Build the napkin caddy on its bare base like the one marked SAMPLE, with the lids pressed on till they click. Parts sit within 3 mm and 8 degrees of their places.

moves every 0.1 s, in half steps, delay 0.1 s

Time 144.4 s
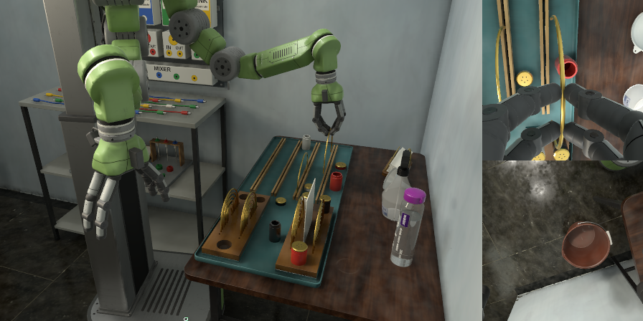C527 R450607408500600500561500579126t518426647i518574647m482574647r482426647e436568480 L568623541515599495593484468000t518508648i518492648m482492648r482508647e491580576

L438492415
L435492418
L431496423
L427498424
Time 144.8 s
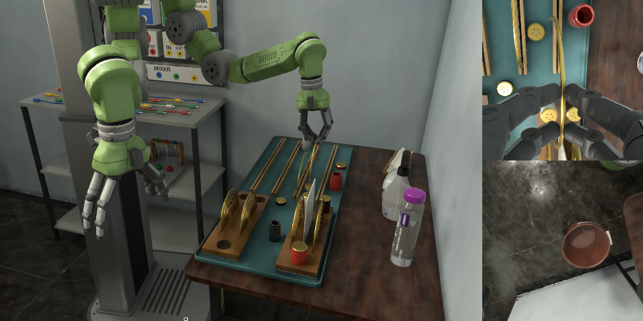C527 R450607408500600500561500579126t518426647i518574647m482574647r482426647e436568480 L554622521515599495593484468000t518508648i518492648m482492648r482508647e485581569

L424500427
L421504429
L419510434
L418514438
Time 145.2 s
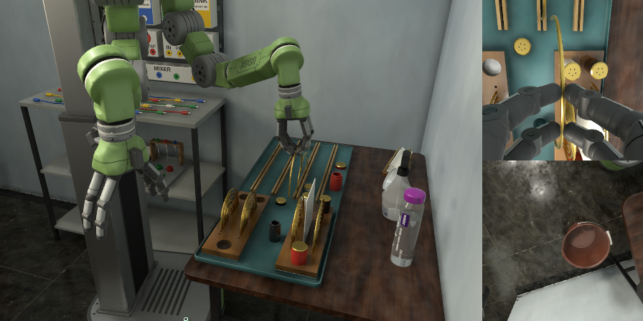C527 R450607408500600500561500579126t518426647i518574647m482574647r482426647e436568480 L537623505515599495593484468000t518508648i518492648m482492648r482508647e478582563

L416520440
L416526444
L424534453
L435542460
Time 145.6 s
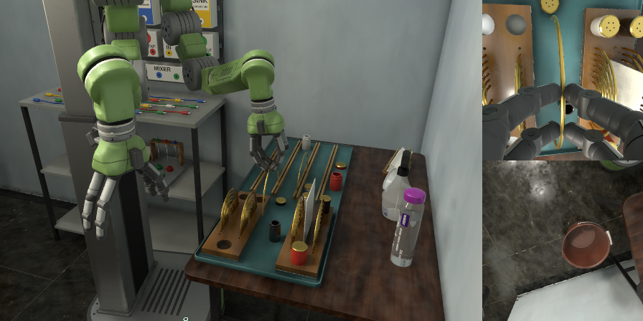C527 R450607408500600500561500579126t518426647i518574647m482574647r482426647e436568480 L519628491515599496593484468000t518508648i518492648m482492648r482508647e471583558

L448544470
L464540481498500501500
L479530492
L490518497
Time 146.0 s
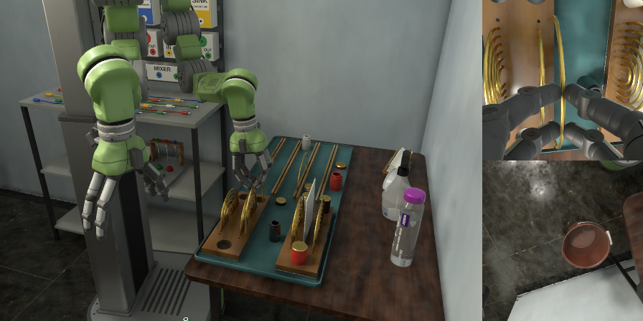C527 R450607408500600500561500579126t518426647i518574647m482574647r482426647e436568480 L510637485515599495593485468000t518508648i518492648m482492648r482508647e466585557

L496506501
hold
hold
hold
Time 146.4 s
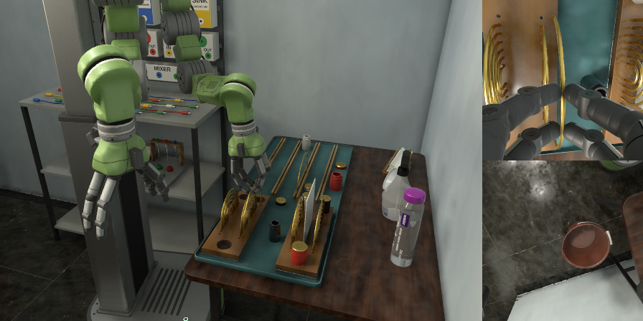C527 R450607408500600500561500579126t518426647i518574647m482574647r482426647e436568480 L509639485515599495593484468000t518508648i518492648m482492648r482508647e466586557

L497498503
L493500504
L489500507
L487500509502500499500
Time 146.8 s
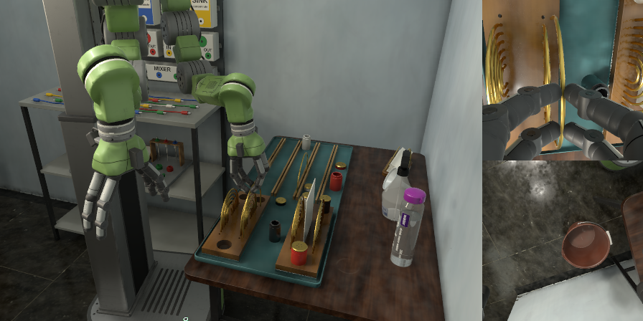C527 R450607408500600500561500579126t518426647i518574647m482574647r482426647e436568480 L508639485515599495593484468000t518508648i518492648m482492648r482508647e466586557

L489500507
L493498504
L495498503
hold
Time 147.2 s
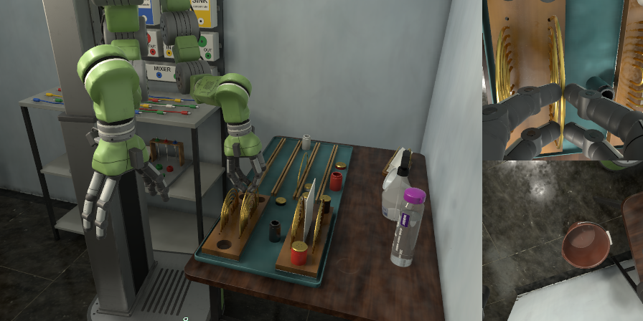C527 R450607408500600500561500579126t518426647i518574647m482574647r482426647e436568480 L506639486515599496593484468000t518508648i518492648m482492648r482508647e464586558

hold
L497498503
L496498505
hold
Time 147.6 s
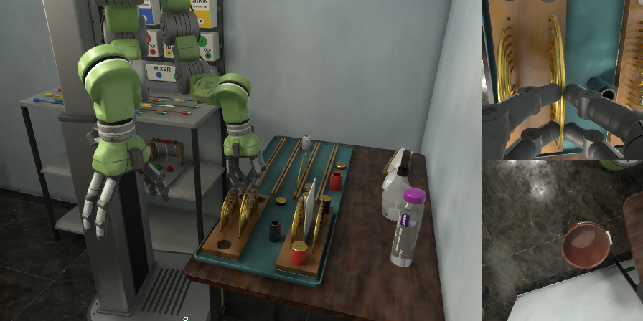C527 R450607408500600500561500579126t518426647i518574647m482574647r482426647e436568480 L506639486515599496593484468000t518508648i518492648m482492648r482508647e464586558

hold
L498502501
L498504499
L498504499
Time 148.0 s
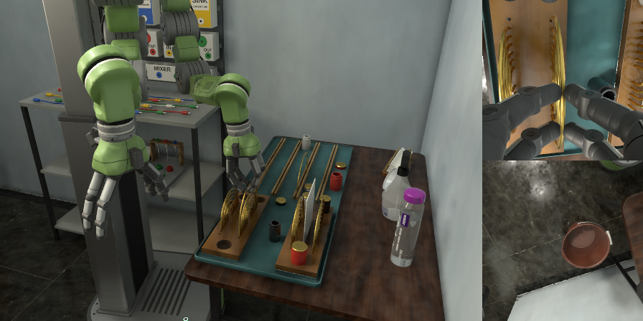C527 R450607408500600500561500579126t518426647i518574647m482574647r482426647e436568480 L506640486515599496593484468000t518508648i518492648m482492648r482508647e464587559

L498502499
L498502501
L498502501
hold
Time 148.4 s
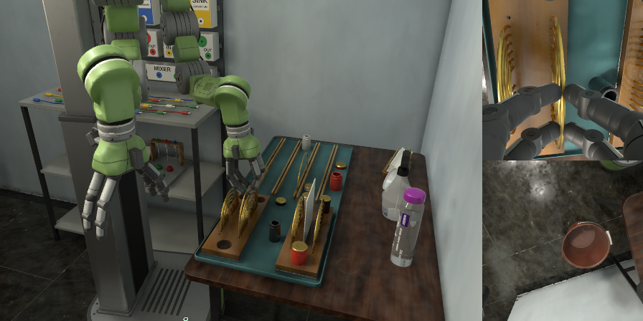C527 R450607408500600500561500579126t518426647i518574647m482574647r482426647e436568480 L506641486515599496593484468000t518508648i518492648m482492648r482508647e464587558

hold
L499504502
L499510502
L499514502
L499514502
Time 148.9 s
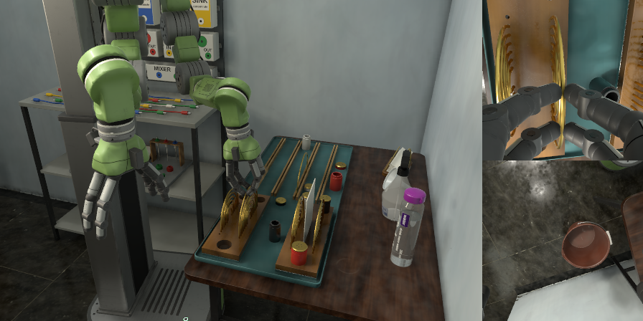C527 R450607408500600500561500579126t518426647i518574647m482574647r482426647e436568480 L506642486515599496593484468000t518508648i518492648m482492648r482508647e464587558

L499508502
hold
hold
Lt500505500i500498500m500498500r500502500
Lt500507500i500496500m500496500r500504500
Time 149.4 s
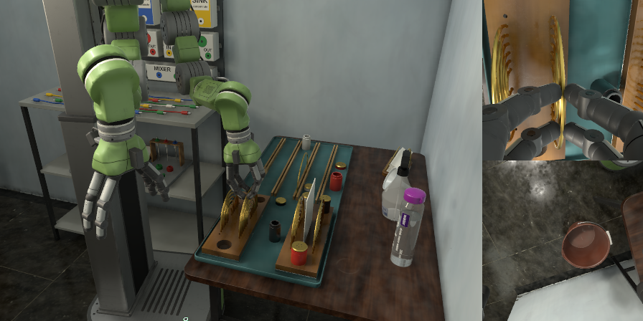C527 R450607408500600500561500579126t518426647i518574647m482574647r482426647e436568480 L506644486515599496593484468000t518508648i518492648m482492648r482508647e464587558

Lt500510500i500495500m500495500r500505500
Lt500503500i500497500m500497500r500503500
Lt500498500i500500499m500500499r500501500
Lt500495499r500499500
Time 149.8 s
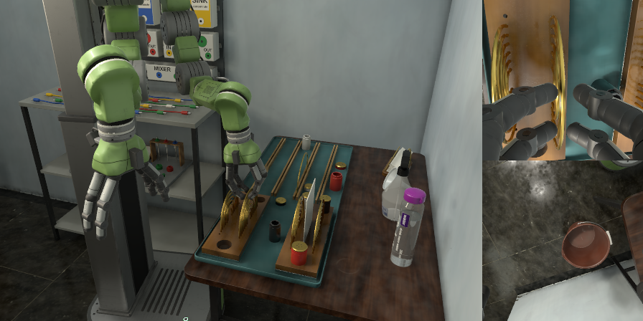C527 R450607408500600500561500579126t518426647i518574647m482574647r482426647e436568480 L506644486515599496593484468013t518516648i518488648m482488648r482512647e464587558

hold
hold
hold
Lt500505500i500495500m500495500r500505500
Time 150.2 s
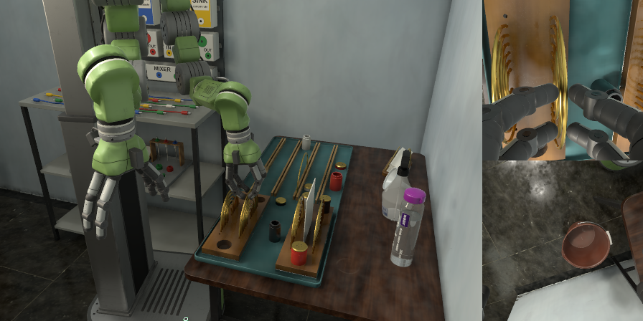C527 R450607408500600500561500579126t518426647i518574647m482574647r482426647e436568480 L506644486515599496593484468007t518512647i518489647m482489647r482512647e464587558

hold
Lr500504500
hold
hold
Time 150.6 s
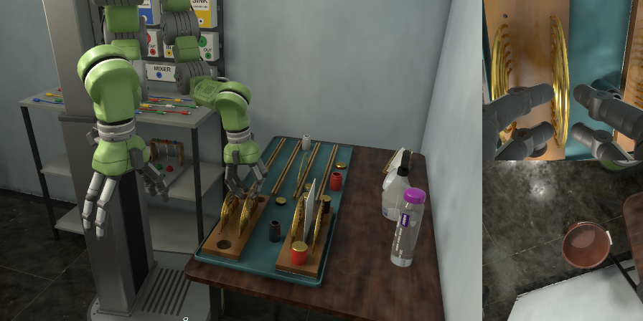C527 R450607408500600500561500579126t518426647i518574647m482574647r482426647e436568480 L506644486515599496593484468016t518516647i518485647m482485647r482516647e464587558

hold
hold
hold
hold
L501494502502500509500
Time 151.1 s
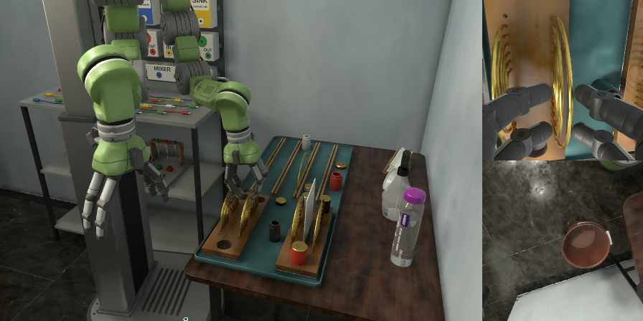C527 R450607408500600500561500579126t518426647i518574647m482574647r482426647e436568480 L506644486515599496593484468017t518517647i518484647m482484647r482516647e464587558

L501492502503500518500
L501490502504500520500
L501492502507500519500
L499498502505500512500
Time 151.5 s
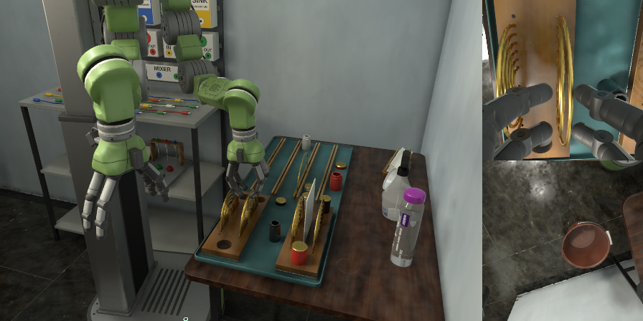C527 R450607408500600500561500579126t518426647i518574647m482574647r482426647e436568480 L506643486505600498594495468017t518517647i518484647m482484647r482516647e468585556

L498504501
hold
hold
hold
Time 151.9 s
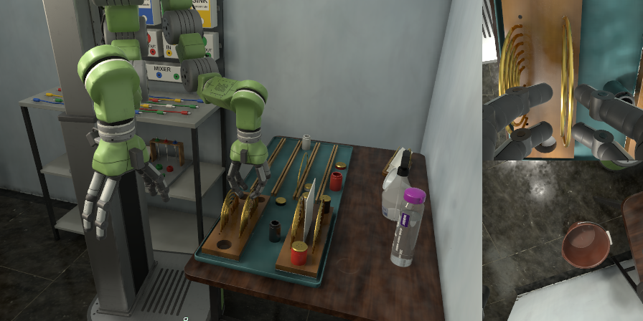C527 R450607408500600500561500579126t518426647i518574647m482574647r482426647e436568480 L506643486500600500595500468017t518517647i518484647m482484647r482516647e470583554

hold
Lt500491500i500508500m500508500r500492500
hold
hold
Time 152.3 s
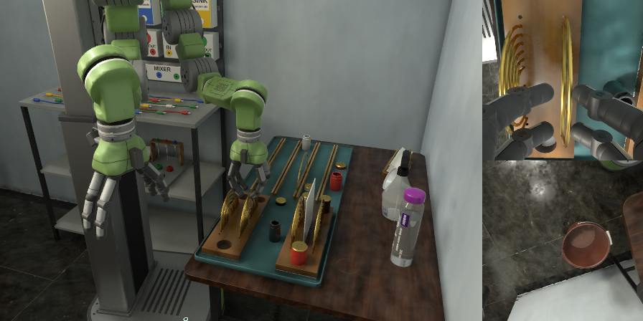C527 R450607408500600500561500579126t518426647i518574647m482574647r482426647e436568480 L506643486500600500595500468010t518513647i518487647m482487647r482513647e470583554

hold
hold
Lt500499499i500502500
Lt500499498
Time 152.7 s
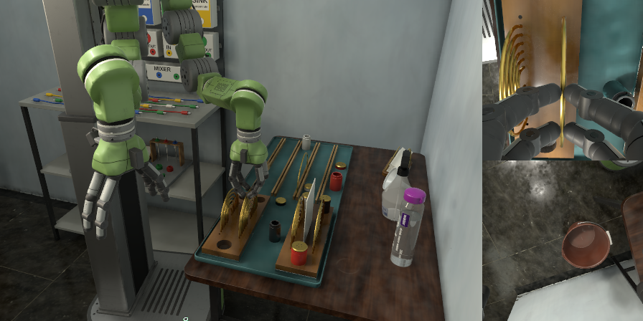C527 R450607408500600500561500579126t518426647i518574647m482574647r482426647e436568480 L506643486500600500595500468001t518508647i518491647m482491647r482509647e470583554

Lt500499497i500503499
Li500504499
Li500504498r500499500
Lt500500501r500498499
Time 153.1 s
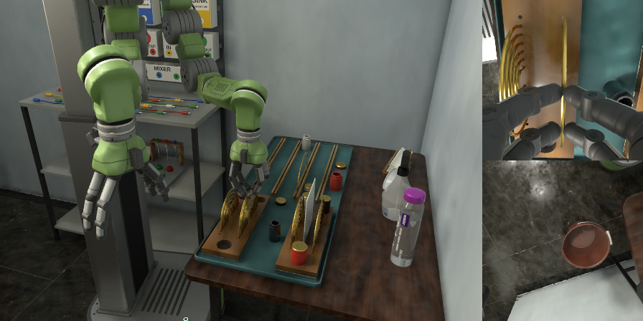C527 R450607408500600500561500579126t518426647i518574647m482574647r482426647e436568480 L506643486500600500595500468000t518508645i518492647m482491647r482509647e470583554

Lt500500503i500503498r500497499
Lt500500504i500502498
Lt500500504i500500499r500496498
L499498502i500499500
L499496502t500498500i500498501
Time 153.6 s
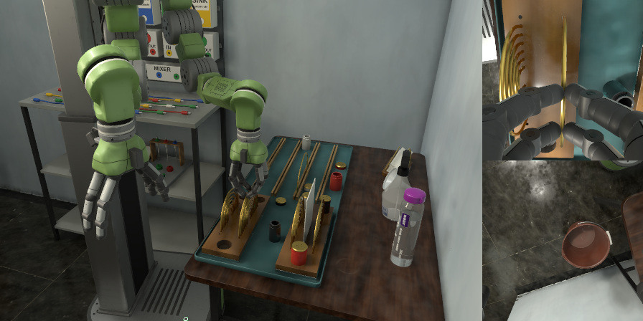C527 R450607408500600500561500579126t518426647i518574647m482574647r482426647e436568480 L506643486500600500595500468000t518509649i518493645m482492647r482508646e470583554

hold
Lt500500496i500500501r500503502
L498496501t500506496m500501499r500503501
L498494501t500508497m500502499r500502501
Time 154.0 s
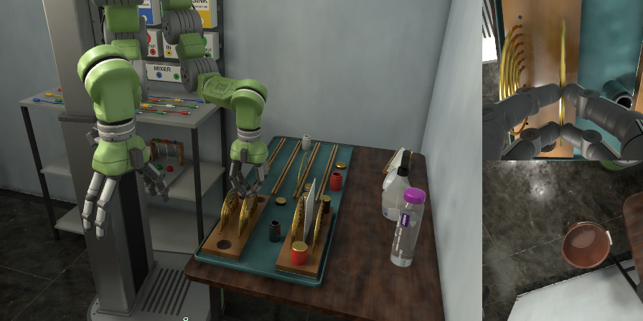C527 R450607408500600500561500579126t518426647i518574647m482574647r482426647e436568480 L506643486500600500595500468000t518508649i518491646m482491647r482506645e470583554

L498494501t500501499m500501500
L499494504t500496500
L499492504t500495501
Lt500497501
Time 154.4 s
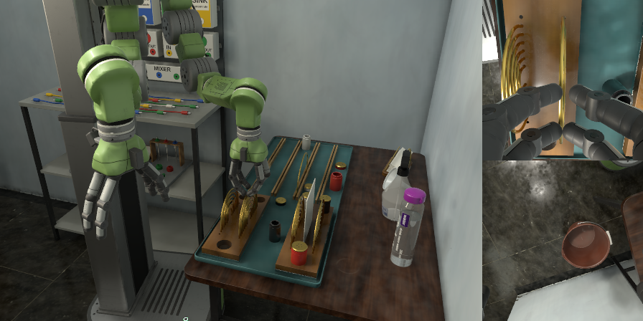C527 R450607408500600500561500579126t518426647i518574647m482574647r482426647e436568480 L506642486500600500595500468003t518511646i518492647m482492647r482508646e470583554

hold
hold
hold
hold
